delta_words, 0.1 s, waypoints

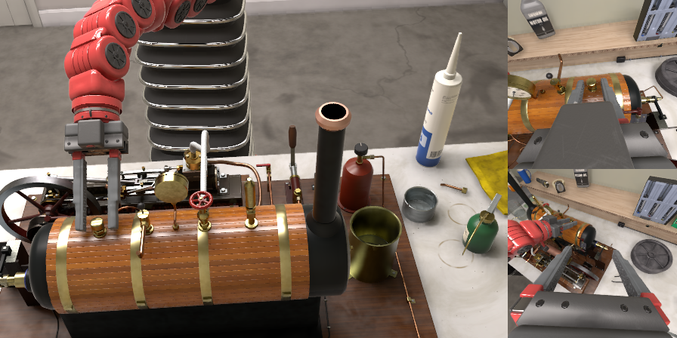R -462 467 645, 48 62 -62, -85 16 -50, 80. L -232 618 505, 4 52 -85, -100 1 -5, 32. Camera 1782, -2 72 70, 100 3 0

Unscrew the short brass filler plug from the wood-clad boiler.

R left 1 near 2 L right 2 up 7 near 2 tipnear 1 cw 18 tipleft 1
